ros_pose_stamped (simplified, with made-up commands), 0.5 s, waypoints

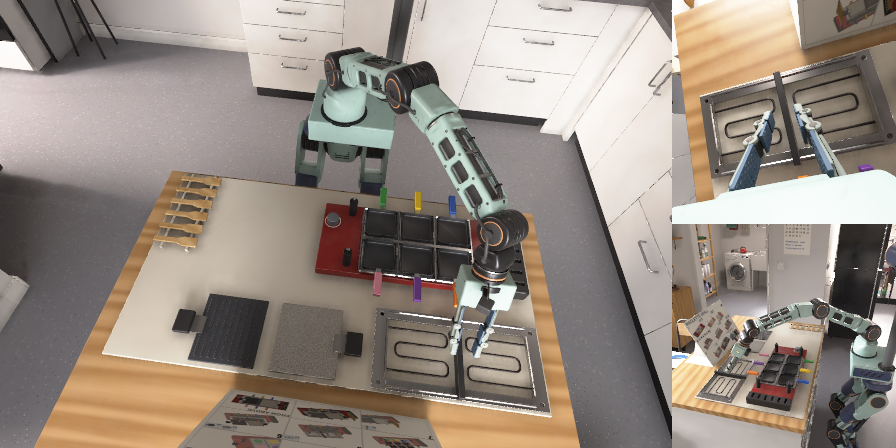R 734 349 74, 47 1 -88, 2 -100 -1, 37. Base. Camera 1036 79 892, -57 -5 -82, -13 99 4
pose: {position: {x: 0.7345, y: 0.3491, z: 0.0742}, orientation: {x: -0.971, y: -0.007, z: -0.240, w: 0.005}}
gripper: {position: 0.0367}
base: {forward: 0.0000, left: 0.0000, turn_left: 0.000}

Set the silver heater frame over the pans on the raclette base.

pose: {position: {x: 0.7350, y: 0.3481, z: 0.0385}, orientation: {x: -0.970, y: -0.003, z: -0.242, w: 0.000}}
base: {forward: 0.0000, left: 0.0001, turn_left: 0.000}
